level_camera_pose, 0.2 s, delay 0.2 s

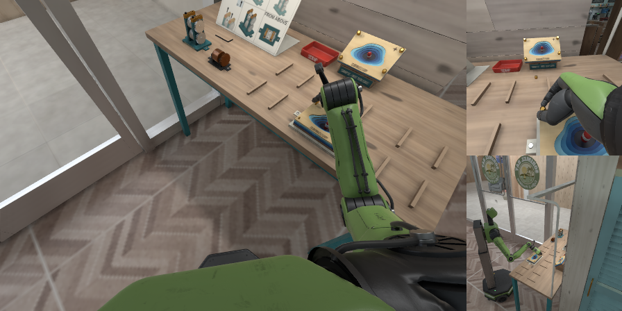R 293 477 528, -24 82 52, 91 0 41, 3, tips 15 33 124, 16 59 124, 7 44 66, -10 42 59. Base. Head -8 58. Camera 540, 0 85 53, 100 0 0
R573619382476582552591500541003t500500500i500500500m500500500r500500500 B500500500 E500500

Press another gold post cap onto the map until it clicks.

R573621382476582552591500541000t500504499i500497499
